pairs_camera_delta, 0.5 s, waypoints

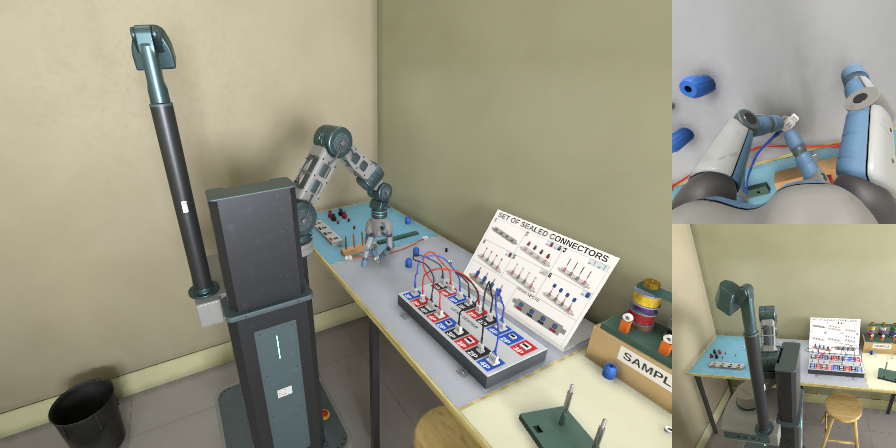R 168 119 1438, 3 92 38, -78 -22 59, 8, tips 0 -13 157, 101 0 154, 0 14 157, -102 0 154. Base. Camera 731, -5 -91 -40

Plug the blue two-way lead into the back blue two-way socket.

position x=+0 y=+6 z=+1 rotation rx=-0.1 ry=-0.1 rz=+0.1 grip=-8 thumb thumb_x=+0 thumb_y=+3 thumb_z=-1 index index_x=+3 index_y=+0 index_z=-1 middle middle_x=+0 middle_y=-7 middle_z=-3 ring ring_x=-2 ring_y=+0 ring_z=-2 | base forward=+0 left=+0 turn_left=+0.0
